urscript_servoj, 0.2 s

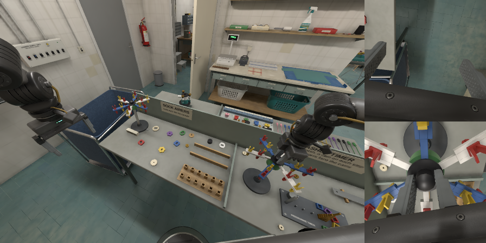R joints 116 75 -124 122 -79 1 67, 377 -480 1121, 1 0 -100, -93 37 0, 28. L joints 134 47 -126 119 -75 24 -151, 450 353 1269, 0 0 -100, -81 59 0, 110. Torso joints 926. Base. Camera 133 -8 1627, 72 -7 -69, -10 -99 0
servoj([2.0310, 1.3024, -2.1715, 2.1229, -1.3717, 0.0167, 1.1608]) # right
rq_move(191) # right
servoj([2.3459, 0.8261, -2.2032, 2.0764, -1.3100, 0.4251, -2.6310]) # left
rq_move(0) # left
set_torso([0.926])
set_base([0.000, 0.000, 0.0000])

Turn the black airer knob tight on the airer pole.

servoj([2.0820, 1.2913, -2.2290, 2.1246, -1.3591, 0.0297, 1.3839]) # right
rq_move(255) # right
servoj([2.3524, 0.8253, -2.2017, 2.0742, -1.3146, 0.4324, -2.6336]) # left
set_torso([0.923])
set_base([0.000, 0.000, -0.0004])
